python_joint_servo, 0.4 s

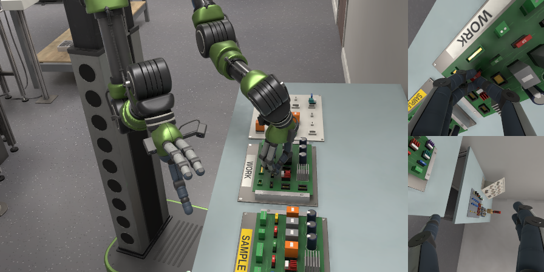R joints 44 6 129 1 -109 -1, 459 -583 257, 67 -62 -41, 30 -28 91, 126, tips 0 -75 146, 12 74 147, -12 74 147. L joints -47 40 51 -28 -98 -80, 516 -205 46, -12 -15 -98, 55 81 -19, 0, tips 0 5 144, 12 -7 147, -12 -2 144. Torso joints 693. Base. Camera 775 -1138 787, -37 75 -54, 91 40 -8
right.servo_j([0.767, 0.103, 2.249, 0.009, -1.899, -0.010])
right.gripper.move(0.126)
right.move_thumb(0.000, -0.075, 0.146)
right.move_index(0.012, 0.074, 0.147)
right.move_middle(-0.012, 0.074, 0.147)
left.servo_j([-0.816, 0.706, 0.891, -0.497, -1.710, -1.395])
left.gripper.move(0.000)
left.move_thumb(0.000, 0.005, 0.144)
left.move_index(0.012, -0.007, 0.147)
left.move_middle(-0.012, -0.002, 0.144)
torso.move(0.693)
base.move(0.000, 0.000, 0.000)

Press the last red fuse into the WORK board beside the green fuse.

right.servo_j([0.766, 0.105, 2.245, 0.009, -1.898, -0.009])
left.servo_j([-0.818, 0.709, 0.846, -0.498, -1.679, -1.373])
left.move_thumb(0.000, -0.006, 0.139)
left.move_index(0.012, 0.008, 0.139)
left.move_middle(-0.012, 0.003, 0.142)
